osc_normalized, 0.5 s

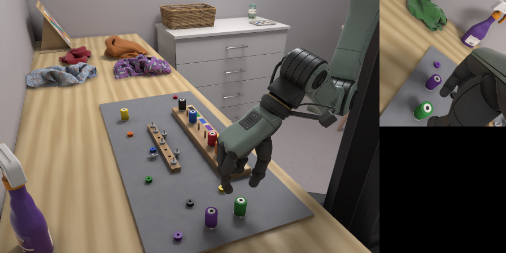R 606 287 88, 1 -1 -100, 100 6 1, 23, tips 19 27 149, 20 85 150, 8 52 89, -14 48 80. Camera 867 746 512, -26 -83 -48, -95 30 0

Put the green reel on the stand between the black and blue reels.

[0.005, 0.045, -0.068, 0.000, 0.000, 0.000, 0.60, 0.000, 0.000, 0.000, 0.000, 0.000, 0.000, 0.000, 0.000, 0.000, 0.000, 0.000, 0.000]
